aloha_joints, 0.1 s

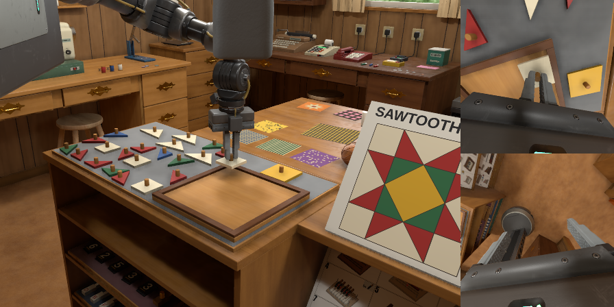R joints -17 138 23 112 -67 40 138, 425 -434 1302, 0 0 -100, 0 -100 0, 110. L joints 53 57 -72 94 -78 -20 46, 448 429 882, 0 0 -100, 97 26 0, 11. Torso joints 864. Base. Camera 417 -657 1318, 2 93 -37, 100 -3 0
[0.932, 0.991, -1.250, 1.637, -1.357, -0.347, 0.811, 0.10, -0.304, 2.409, 0.396, 1.954, -1.177, 0.704, 2.403, 1.00, 0.864, 0.000, 0.000, 0.000]

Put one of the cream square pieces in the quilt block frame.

[0.940, 0.989, -1.323, 1.612, -1.283, -0.341, 0.788, 0.00, -0.304, 2.409, 0.396, 1.955, -1.177, 0.703, 2.405, 1.00, 0.865, 0.000, 0.000, 0.000]
